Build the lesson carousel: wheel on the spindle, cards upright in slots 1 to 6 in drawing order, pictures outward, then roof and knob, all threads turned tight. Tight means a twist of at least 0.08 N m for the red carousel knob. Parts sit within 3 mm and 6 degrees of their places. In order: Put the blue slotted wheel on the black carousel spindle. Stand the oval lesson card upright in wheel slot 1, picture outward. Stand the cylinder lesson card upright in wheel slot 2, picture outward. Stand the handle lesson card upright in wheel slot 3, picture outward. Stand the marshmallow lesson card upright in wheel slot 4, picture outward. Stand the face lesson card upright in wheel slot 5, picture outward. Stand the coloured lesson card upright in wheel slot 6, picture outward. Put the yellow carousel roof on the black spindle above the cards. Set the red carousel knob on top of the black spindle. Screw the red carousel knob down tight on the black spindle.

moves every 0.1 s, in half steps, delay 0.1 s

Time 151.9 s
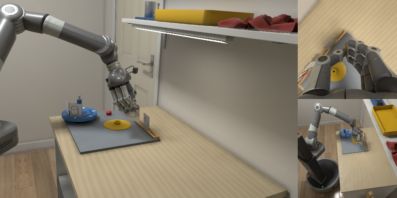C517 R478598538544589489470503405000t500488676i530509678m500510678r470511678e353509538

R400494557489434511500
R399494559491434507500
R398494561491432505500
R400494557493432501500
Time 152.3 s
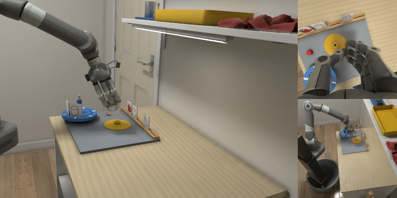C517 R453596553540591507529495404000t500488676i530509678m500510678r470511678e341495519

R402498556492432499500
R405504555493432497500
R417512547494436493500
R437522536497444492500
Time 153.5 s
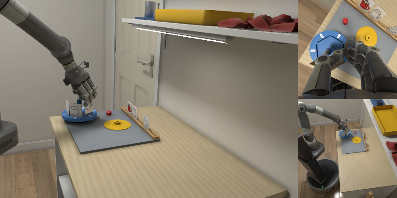C517 R428603568535590526580486442000t500488676i530509678m500510678r470511678e342486496

R497514503500506511500e519500510
Re517500507
R501502503501502503500
Rt500505498r500496498
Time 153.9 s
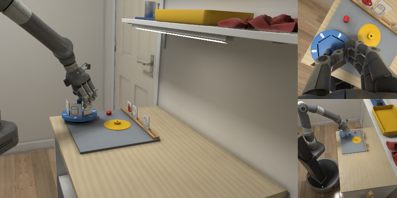C517 R428605568532591526579490440000t500488676i530509678m500510678r470511678e344486498

R500500500
hold
R498504499
R499508502498500499500
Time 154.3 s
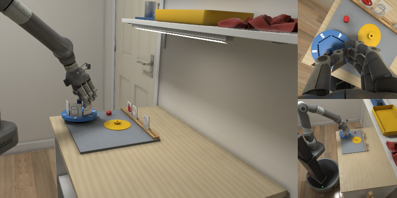C517 R428606568531591525579490440000t500488676i530509678m500510678r470510678e344486498

R503506503
R502502505
R499506502503502497500
R496508498509502495500
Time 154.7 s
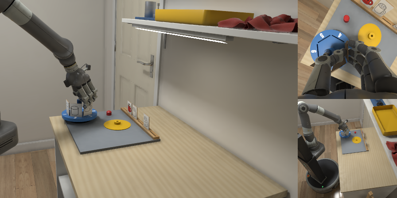C517 R428607568532591526579489439000t500488676i530509678m500510678r470510678e344486499

R495510496509502493500
R497510492507498494500i500498499
R497510492505486498500t500504498
R501508494504478502500
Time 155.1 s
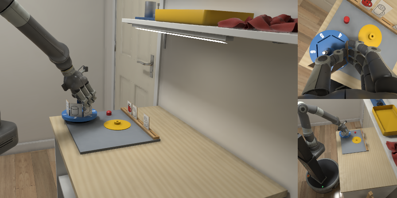C517 R427609568534588533581490442000t500488676i530510678m500510678r470510678e348484493

R502504494504486502500
R498500499502496501500t500506498i500496499
Rr500498499
hold
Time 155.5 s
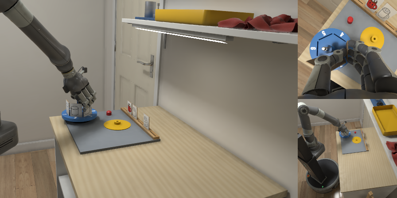C517 R427609567531588536585491447000t500487676i530510679m500510678r470509677e352483490

Rt500504498i500498499m500497499r500499499
Rt500501500i500499500m500499500r500499500
Rt500499500i500501500m500501500r500501500
Rt500498500i500502500m500502500r500502500
Rt500496500i500504500m500504500r500504500
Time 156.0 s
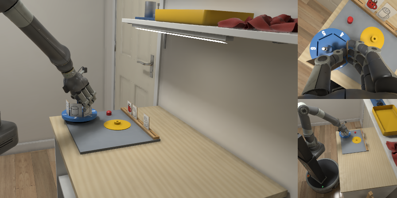C517 R427609567531588536585492447002t500486676i530511679m500511679r470510677e352483490

Rt500495500i500506500m500506500r500505500
Rr500505501
hold
Ri500501499r500503500
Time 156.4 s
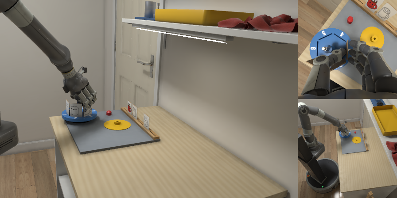C517 R427609567531588536585492447011t500482676i530516679m500516679r470515678e352483490

Rr500502500
hold
hold
Rt500506499i500495500m500494499r500496500
hold
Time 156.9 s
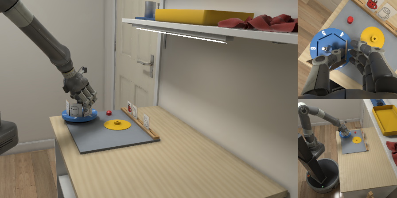C517 R427609567531588536585492447011t500482676i530516678m500516678r470516678e352483490

Rm500494499r500495500
Rt500505500i500495500m500495500r500495500
Rt500504500i500495500m500496500r500495500
Rt500499500i500495500m500501500r500495500
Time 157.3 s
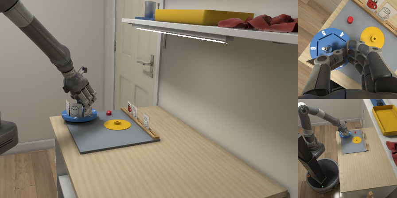C517 R427609567531588536585492447000t500487676i530511678m500510678r470510678e352483490

Rt500501499i500499499m500499499r500500499
Rt500504498i500499499m500498499r500500499
Rt500506498
Rt500505498
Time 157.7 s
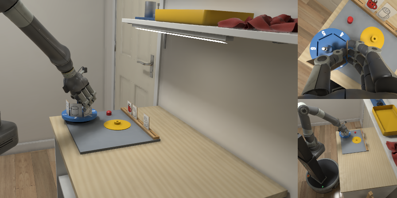C517 R427609567531588536585492447000t500487676i530510678m500510678r470510677e352483490

hold
Ri500498499
Rt500503499
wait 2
R503500499
R503500497
hold
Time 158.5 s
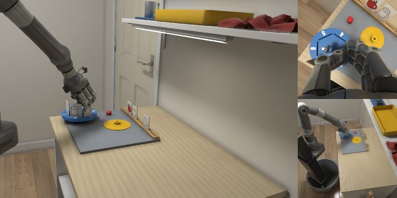C517 R427609567531588536585492447000t500487676i530510678m500510678r470510677e353483490

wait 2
Rt500502499i500499499
Rt500499500i500499500m500499500
Rt500498500i500502500m500502500r500502500
Rt500497500i500503500m500503500r500503500
Rt500496500i500505500m500505500r500505500
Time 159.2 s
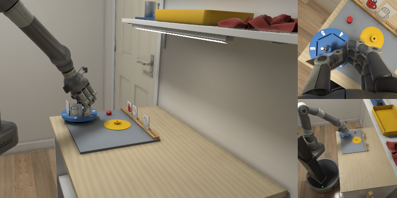C517 R427609567531588536585492447003t500485676i530512678m500512678r470511677e353483489

Rt500496500i500505500m500505500r500505500
Rr500504501
Rt500498500r500503501
hold
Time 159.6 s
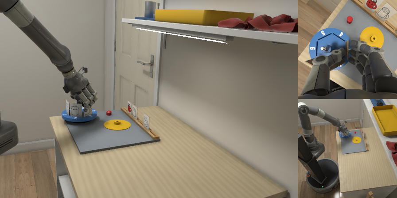C517 R427609567531588536585492447011t500482676i530516678m500516678r470515678e353483489

hold
R500490500
R500480500
R500478500
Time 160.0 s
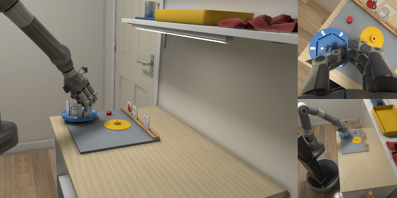C517 R427608567531588536585492447012t500481676i530517678m500517678r470516678e353483487

R501478503
R506472502499506502500t500498500i500501500m500501500r500502500e501498483
R517458505499520506500e481502503
R525456508499528508500t500499500e468506525
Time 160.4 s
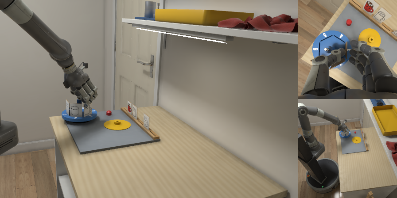C517 R428602567531588535583493444013t500481676i530517678m500517678r470517678e351483485

R522476509498526506500m500501500e470508539
R519496506500522504500e473510549
R519502506500522504500e470512555
R518500508500522504500e472516555
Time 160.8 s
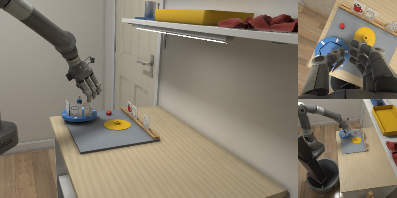C517 R433597569533590528570496429015t500480676i530518678m500518678r470518678e345485495

R519502506500522504500e474518556
R519502506500522504500
R528502510500532504500
R544502514502550505500
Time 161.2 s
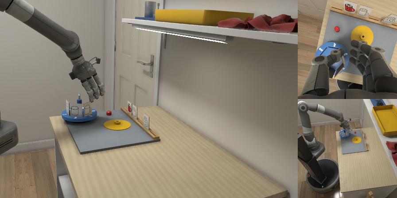C517 R439598570535591521552499415015t500480676i530518678m500518678r470518678e340490509

R552504520502562505500
R556504522503568503500
R559504521504570500500
R560504521504570495500
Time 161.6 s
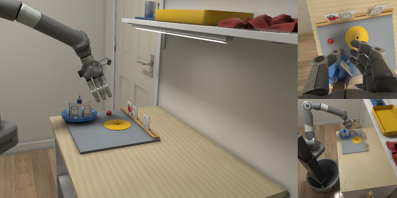C517 R452598574539592504503503400015t500480676i530518678m500518678r470518678e337507535

R562504522506572492500
R564504523507574488500
R565506521507572483500
R565506521509572480500
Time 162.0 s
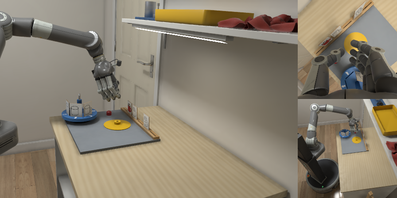C517 R466599578543589484449509414015t500480676i530518678m500518678r470518678e344531556

R564508523509568478500
R567516526508552482500
R567526526506536485500
R553526523504518491500
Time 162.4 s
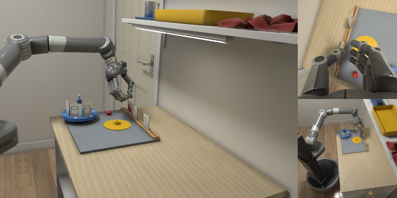C517 R479602583545584470422521441015t500480676i530518678m500518678r470518678e360550564

R534520517502504496500
R516508509
R504502502
hold
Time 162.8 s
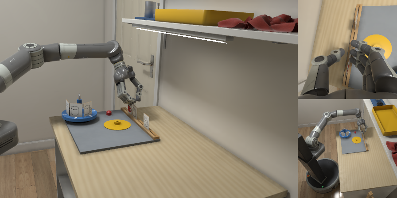C517 R486606586545583469419523446015t500480676i530518678m500518678r470518678e365554565

hold
hold
R500502500t500501500i500499500m500499500r500499500
R500520500
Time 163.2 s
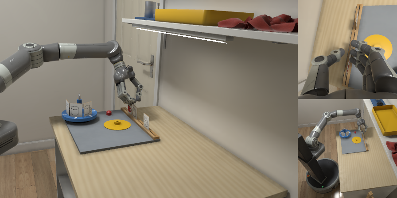C517 R485606586546583469420524445015t500480676i530518678m500518678r470518678e365554565

R500538500t500504500i500496500m500496500r500496500
R499544502t500505500i500495500m500495500r500495500
R497538501t500505500i500495500m500495500r500495500
R498522499t500505500i500495500m500495500r500495500
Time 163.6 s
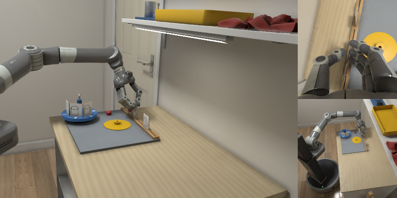C517 R485615586546583469420523445005t500485676i530513678m500513678r470513678e364558566

Rt500505500i500495500m500495500r500495500
R501500498t500502500i500495500m500495500r500495500
Rt500502499i500499499m500499499r500499499
Rt500505498i500498499m500498499r500499499
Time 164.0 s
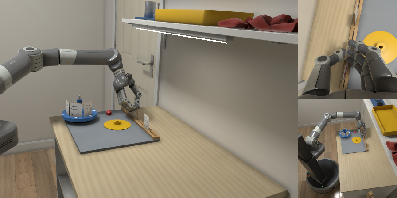C517 R485616586546583469420524445002t500485677i530510679m500510679r470510679e364558566

Rt500507496i500498498m500498498r500499498
R500496500t500507497r500498499
R500480500i500496499m500497499r500497499
R498460499i500496499
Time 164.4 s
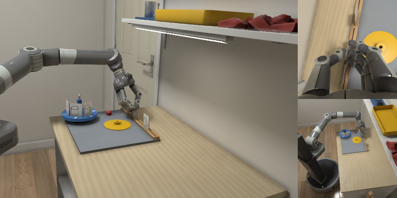C517 R485613586546583469420524445000t500487676i530510678m500511678r470511678e364557566

R491452496498488506500
R482454490494474515500m500496499
R472464484490454524500
R464474478487438529500
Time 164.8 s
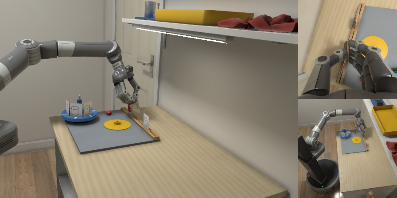C517 R480604583541588476435510424000t500488675i530509678m500510678r470510678e361545562

R458478476487432529500
R458478476490428528500
R457480479491426527500
R457482484492426523500
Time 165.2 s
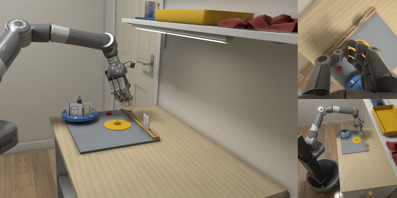C517 R472600579533594489479496402000t500488675i530509678m500510678r470510678e357523551

R455486494494426519500
R455490505497424518500
R454492511500422515500
R453492515502422512500
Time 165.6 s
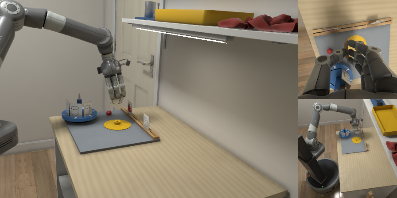C517 R460598580522597505545495411000t500488675i530509678m500510678r470510678e359506536

R452494516503424508500
R452494516506424507500
R454494515509422504500
R454494515511422500500
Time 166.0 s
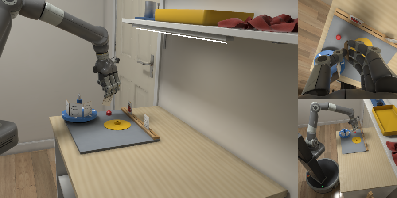C517 R449596585511597520588500452000t500488675i530509678m500510678r470510678e363496522

R453496515512422497500
R452498510513424495500
R451504499517424492500
R452512490519426491500
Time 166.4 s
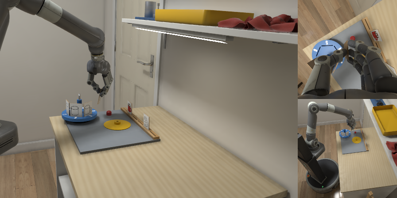C517 R439597587502594533600497503000t500488675i530509678m500510678r470510678e366490510

R458516482517436490500
R466520479515450489500
R476526485509470493500
R486526492505486498500
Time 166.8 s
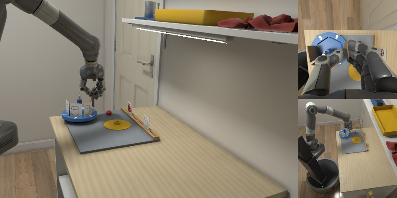C517 R431602583495590543591486540000t500488675i530509678m500510678r470510678e368488502

R494518498
hold
hold
hold
R497506497501504498500
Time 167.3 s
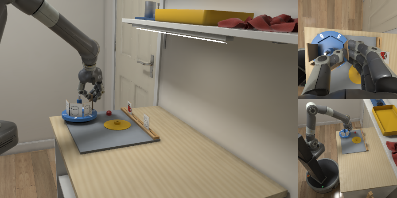C517 R430603583494590543590486541000t500488675i530509678m500510678r470510678e368488502

R493512495502508496500
hold
R498502499501502498500
hold
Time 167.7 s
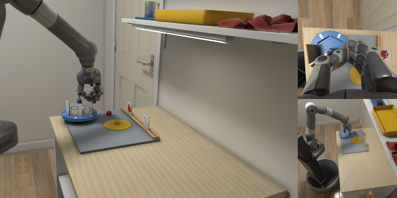C517 R430605582497590544591484538000t500488675i530509678m500510678r470510678e367487501

hold
R499500502499500497500t500504499m500496498
Rt500503499i500498499
R499500502499500497500t500502499
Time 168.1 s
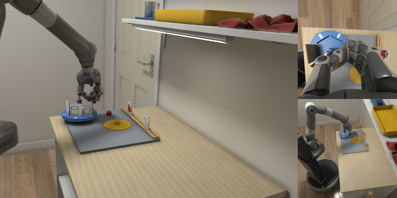C517 R430605582498590544591483538000t500488675i530509678m500510678r470510678e367487501

Rt500503499
hold
Rt500504498
hold
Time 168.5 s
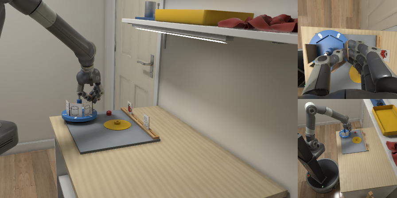C517 R430605583499590543591483538000t500487675i530509678m500510678r470510678e367487501

R499500502500500504500
R499500502499498506500t500504499m500496498
hold
R500500500499500502500
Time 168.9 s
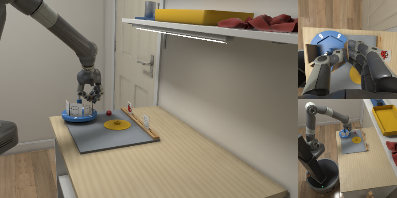C517 R430605583496590543591486539000t500488675i530509678m500510678r470510678e368488502

hold
hold
R500502500
R500506500
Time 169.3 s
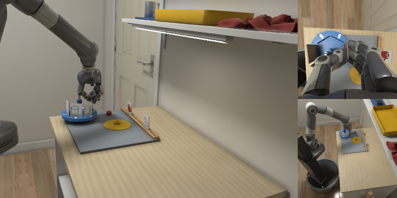C517 R429605583495590543591486539000t500488676i530509678m500510678r470510678e368488502

R500510500
R497508501
R497504503
R497504501504500502500
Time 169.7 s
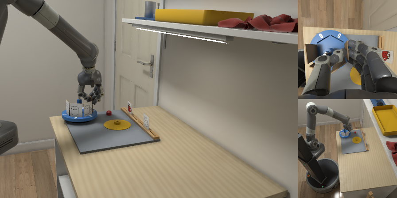C517 R430606583495590543591487539000t500488676i530510678m500510678r470510678e368488503

R499508497507502503500
R502510494509502504500
R504508491507500505500
R506508492503488508500t500503499
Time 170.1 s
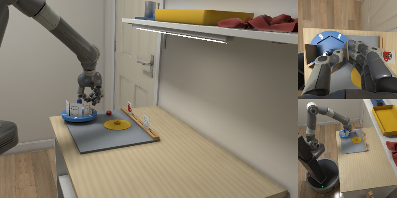C517 R430608582492588547592487538000t500488676i530510678m500510678r470510678e371489503

R508508497501478509500
R507506499499484506500
R501502498499494502500t500504498i500497499
hold
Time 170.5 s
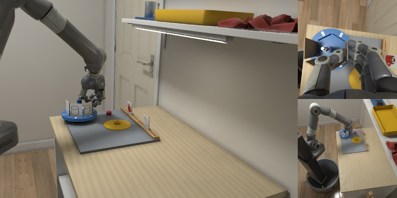C517 R430609581483587546587492548000t500487676i530510678m500510678r470510678e375491506

Rt500505498
hold
R501500498500502500500
R503500499500504500500
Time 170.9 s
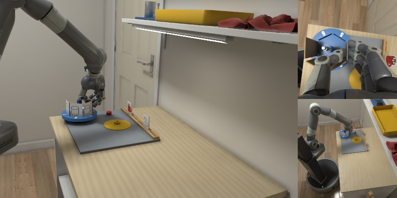C517 R430609581483587546587492548000t500487676i530510678m500510678r470510678e375491506

R503500499500504500500
R501500498498504499500
R500500496498506499500
R500500496500506500500
